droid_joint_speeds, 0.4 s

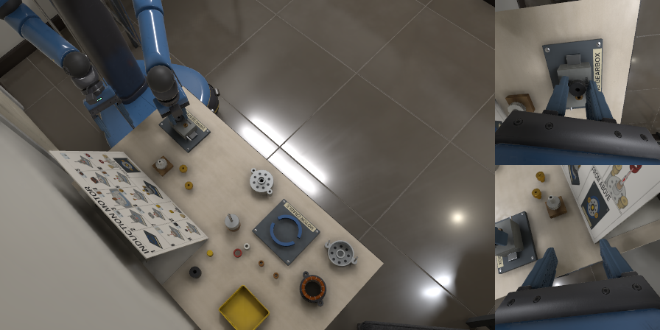R joints -1 -29 118 -14 -49 -159, 396 -249 893, 65 -17 -74, -25 -97 0, 70. L joints -36 29 58 0 -87 17, 505 -95 864, 0 0 -100, 33 94 0, 31. Torso joints 771. Base. Camera 1221 -383 2146, -31 22 -92, 74 67 -9

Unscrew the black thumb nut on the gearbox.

[0.00, 0.00, 0.00, 0.00, 0.00, 0.00, 0.26, 0.00, -0.01, 0.00, 0.00, 0.01, -2.24, 0.67, 0.000, 0.000, 0.000, 0.000]
